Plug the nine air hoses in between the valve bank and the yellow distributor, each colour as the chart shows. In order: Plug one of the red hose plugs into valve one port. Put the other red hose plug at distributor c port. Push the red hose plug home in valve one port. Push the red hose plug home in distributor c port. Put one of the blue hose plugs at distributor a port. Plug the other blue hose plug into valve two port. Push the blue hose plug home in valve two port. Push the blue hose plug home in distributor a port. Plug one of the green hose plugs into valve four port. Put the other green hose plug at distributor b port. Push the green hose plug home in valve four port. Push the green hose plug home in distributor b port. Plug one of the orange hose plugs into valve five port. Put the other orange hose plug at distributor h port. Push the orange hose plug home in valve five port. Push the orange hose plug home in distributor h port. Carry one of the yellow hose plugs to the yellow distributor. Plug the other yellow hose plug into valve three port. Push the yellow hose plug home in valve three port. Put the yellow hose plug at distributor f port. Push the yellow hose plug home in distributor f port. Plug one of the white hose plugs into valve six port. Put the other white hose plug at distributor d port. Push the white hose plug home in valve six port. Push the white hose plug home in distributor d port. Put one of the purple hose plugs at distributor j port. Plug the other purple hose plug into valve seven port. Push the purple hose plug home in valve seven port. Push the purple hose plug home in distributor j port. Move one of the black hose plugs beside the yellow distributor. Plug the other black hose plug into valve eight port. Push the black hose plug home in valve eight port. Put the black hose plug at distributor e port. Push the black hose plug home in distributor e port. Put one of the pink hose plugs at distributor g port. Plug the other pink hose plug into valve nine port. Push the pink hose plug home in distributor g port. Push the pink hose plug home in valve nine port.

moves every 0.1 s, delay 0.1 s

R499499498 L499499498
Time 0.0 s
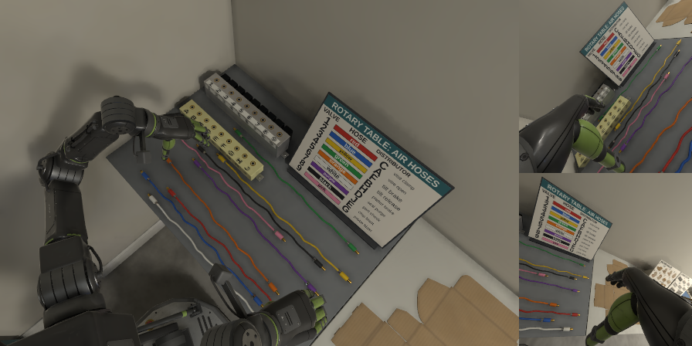C566 R515678250500600500592500539096t515488623i521606624m504606625r487607622l472604602e517650170 L452702351499600499408499460096t515512623i521394624m504394625r487393622l472396602e373701334

R499496498 L499496498
R499489498e500490501 L500488499e500490500
R500482499e500482501 L500481499e500482500
R500480499e500479501 L500479498e499481499
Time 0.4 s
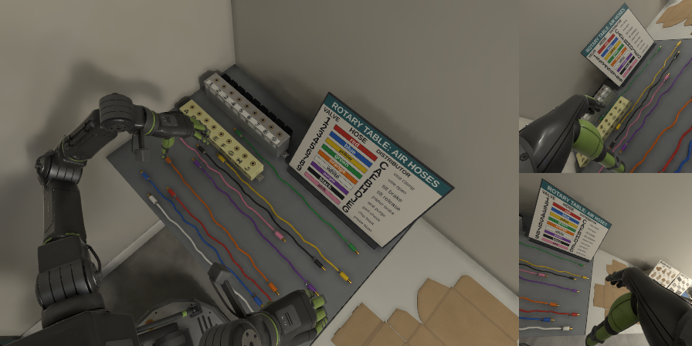C566 R514675250500600499592501539096t515488623i521606624m504606625r487607622l472604602e517648170 L452698351499600499408499460096t515512623i521394624m504394625r487393622l472396602e374699334

R500484498e501484501 L499484498e499485499
R499491498e500491501 L499490499
hold
hold
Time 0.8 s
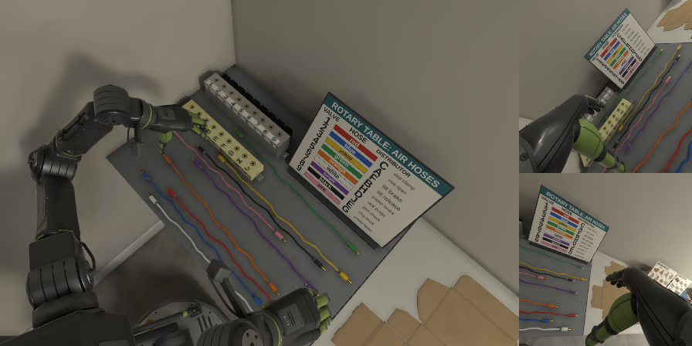C566 R515670250500600499592501539096t515488623i521606624m504606625r487607622l472604602e517641170 L452693351499600499408499460096t515512623i521394624m504394625r487393622l472396602e373693334

hold
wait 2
Lm500503500
Li498500500m500520498r500513502l500503502
Li496500500m500547483r501546492l502524507
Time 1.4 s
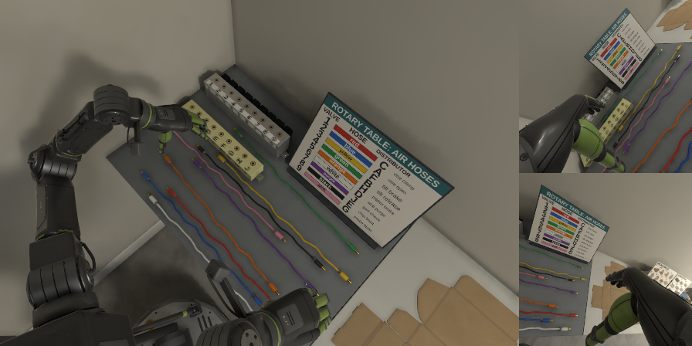C566 R515670250500600499592501539096t515488623i521606624m504606625r487607622l472604602e517641170 L452693351499600499408499460096t515512623i521394624m504396625r487393622l472396602e373693334

Li495500500m502556459r502561468l506556494
Lm502539454r502549450l507561465
Li498500500m502515467r502522458l504538454
Lr501505479l501509465
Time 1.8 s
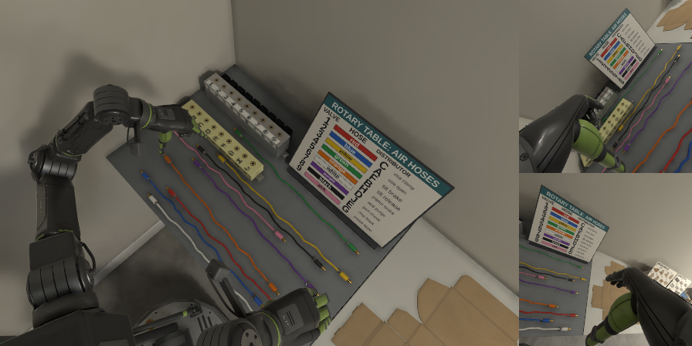C566 R515670250500600499592501539096t515488623i521606624m504606625r487607622l472604602e517641170 L452693351499600499408499460072t515512623i516396624m506455582r490459582l478460584e373693334

Ll500500488
Lr500500495l501499495
Rm500497500 Lr500499495
Ri498500500m500480498r500487501l500497502
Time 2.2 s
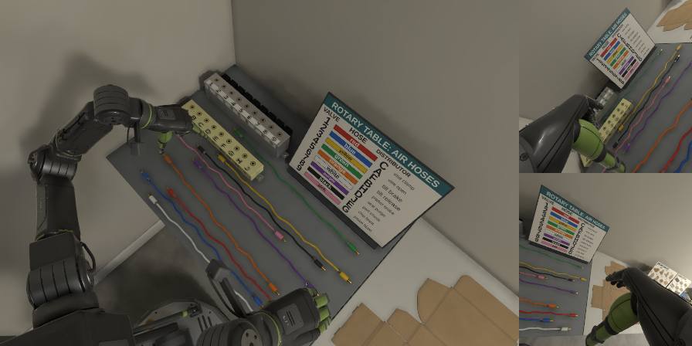C566 R515670250500600499592501539096t515488623i521606624m504606625r487607622l472604602e517641170 L452693351499600499408499460072t515512623i516395624m506456574r490461569l479462561e373693334

Ri496500500m501453483r500460494l502476507
Ri495500500m502444459r502439468l506444494
Rm502461454r503449451l507439465
Ri498500500m501485467r502476453l504462454
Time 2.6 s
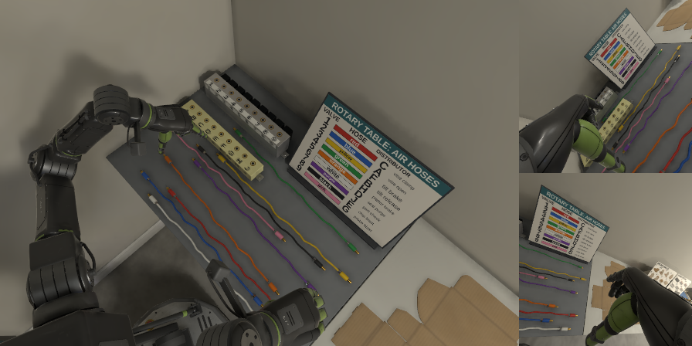C566 R515670250500600499592501539075t515488623i517605624m505550597r488552603l476561605e517641170 L452693351499600499408499460072t515512623i516395624m506456574r490460566l479461560e373693334

Rr501496474l501491465
Rl500500488
Rr500500498l501500498
Rl501500498
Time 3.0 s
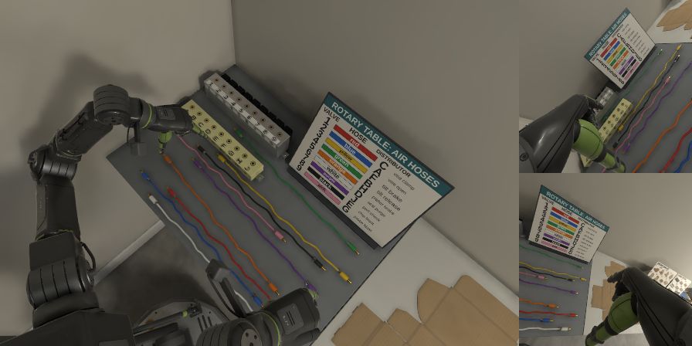C566 R515670250500600499592501539072t515488623i516605624m506544575r490540567l478538563e517641170 L452693351499600499408499460072t515512623i516395624m506456574r490460566l479461560e373693334

Rl500501497 L500501499
Rl500501497 L501505499499499500500
L501509500e503507499
L502513501498499501500e505511499
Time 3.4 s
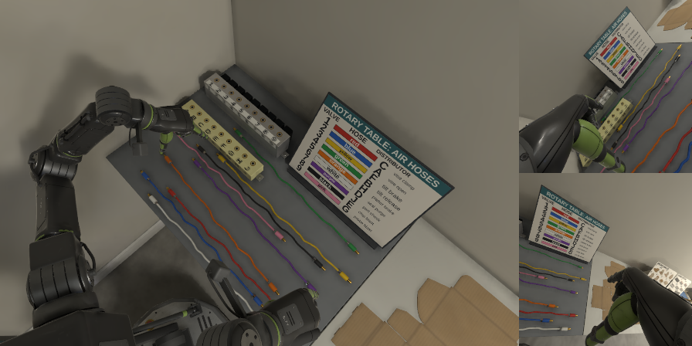C566 R515670250500600499592501539072t515488623i516605624m506544574r490540566l478539560e517641170 L452695351499600498409498460072t515512623i516395624m506456574r490460566l479461560e374694334

L504516501497498501500e504514498
L506519500497498501500e505515498
L508523498497499501500e508516498
L510526496496499501500e509519497
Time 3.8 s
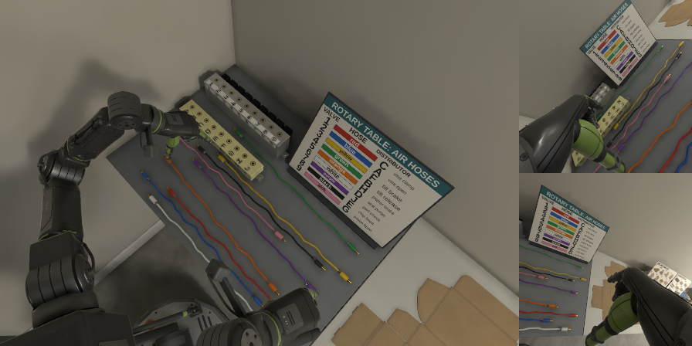C566 R515670250500600499592501539072t515488623i516605624m506544574r490540566l478539559e517641170 L455705352497600493410494458072t515512623i515394624m506456574r490460566l479461560e376701333

L513528494496499501500e511521496
L517530491497500502500e514522496
L521531488497502502500e518522496
L525531484497503502500e521522496
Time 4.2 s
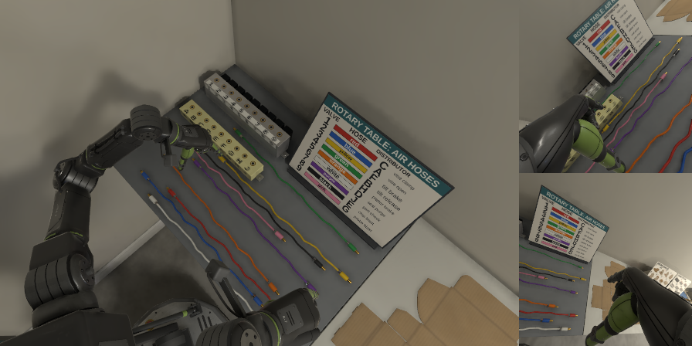C566 R515670250500600499592501539072t515488623i516605624m506544574r490540566l478539559e517641170 L463719348494599487410489459072t515512623i515394624m506456574r490460566l479461560e383710331

L529531479497504502500e524522495
L532530474498505502500e528522494
L535527469499506501500e531520493
L538524464500508501500e533518493
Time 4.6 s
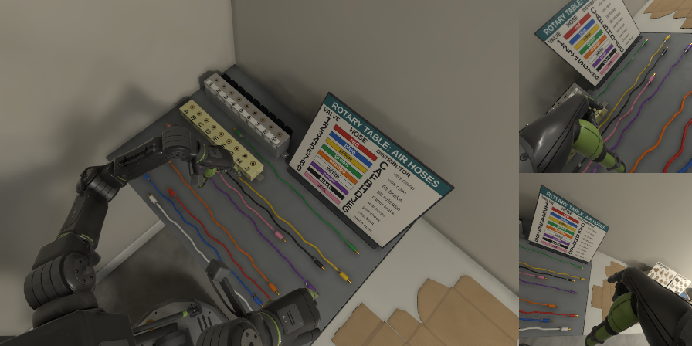C566 R515670250500600499592501539072t515488623i516605624m506544574r490540566l478539559e517641170 L477732338490598484407485466072t515512623i515394624m506456574r490460566l479461560e395719329

L540520459502510501500
L541516456504511500500
L541512453505511499500e539508490
L540508450506512499500e540504490
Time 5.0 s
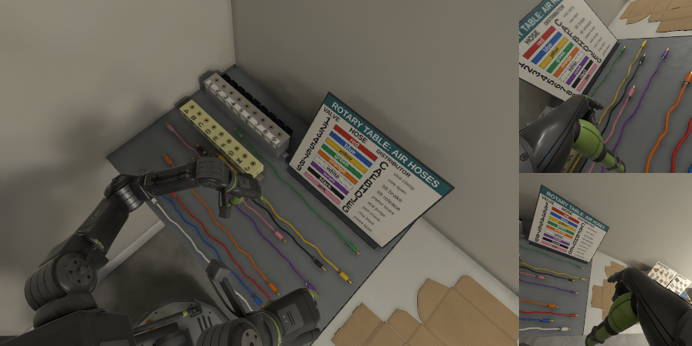C566 R515670250500600499592501539072t515488623i516605624m506544574r490540566l478539559e517641170 L496740320486599491403484481072t515512623i515394624m506456574r490460566l479461560e413724326

L538504448508513498500e541501490
L535501447509514498500e541498489
L532498448510514497500e540494489
L529495450512513496500e538492488
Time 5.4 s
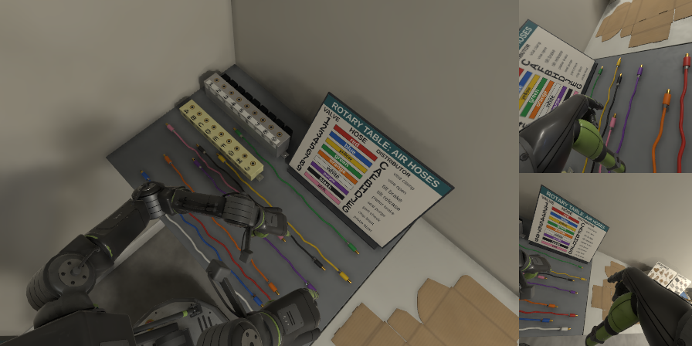C566 R515670250500600499592501539072t515488623i516605624m506544574r490540566l478539559e517641170 L511742300487599505401487498072t515512623i515394624m506456574r490460566l479461560e427724322

L525494451512513495500e537490487
L522492453512513495500e534487488
L518492457513513495500e532485488
L515492461513512494500e528485488
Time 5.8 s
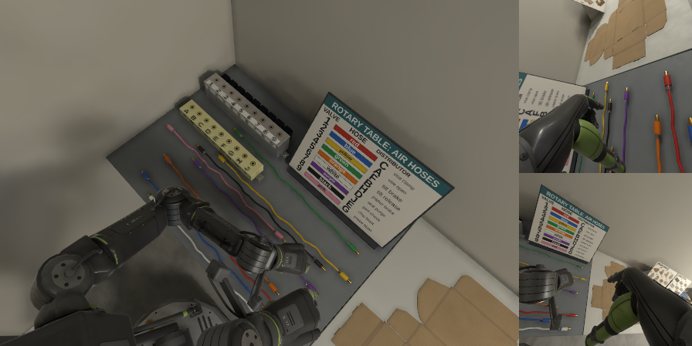C566 R515670250500600499592501539072t515488623i516605624m506544574r490540566l478539559e517641171 L524739278498596529402493518072t515512623i515394624m506456574r490460566l479461560e447717316

L512493465512511494500e525485488
L510492469512510494500e523485488
L508493473511509495500e520486489
L506494477510508495500e517486490
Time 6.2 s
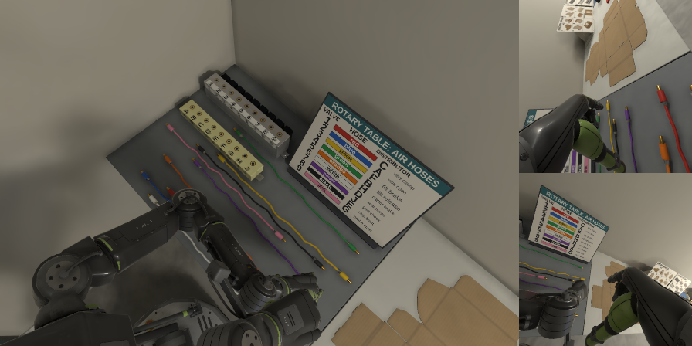C566 R515670250500600499592501539072t515488623i516605624m506544574r490540566l478539559e517641171 L529736266510589544405496531072t515512623i515394624m506456574r490460566l479461560e455712312

L505495481509506495500e513488492
L503495485507505496500e511490493
L502496489505504497500e508492495
L501497492504503498500e505495497
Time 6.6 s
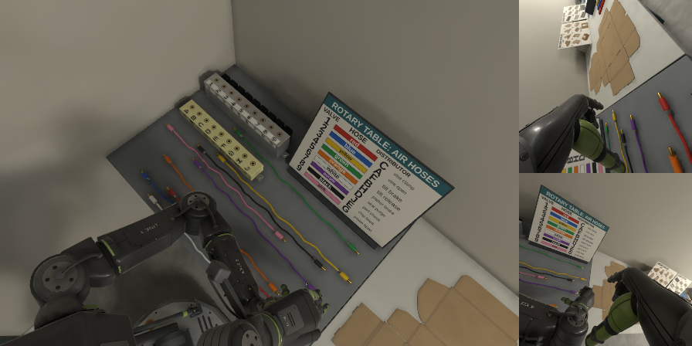C566 R515670250500600499592501539072t515488623i516605624m506544574r490540566l478539559e517641171 L532734259521582554408497539072t515512623i515394624m506456574r490460566l479461560e463706307

L500498495502502499500
hold
hold
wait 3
L498498499
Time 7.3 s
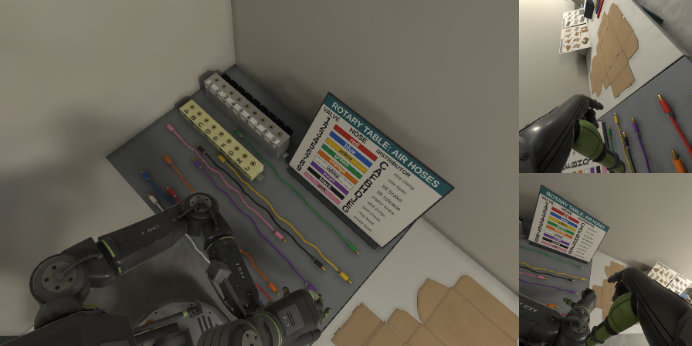C566 R515670250500600499592501539072t515488623i516605624m506544574r490540566l478539559e517641171 L533733258522580555409497541072t515512623i515394624m506456574r490460566l479461560e463705307

hold
hold
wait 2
R498500501501500501500
R497502502503500503500
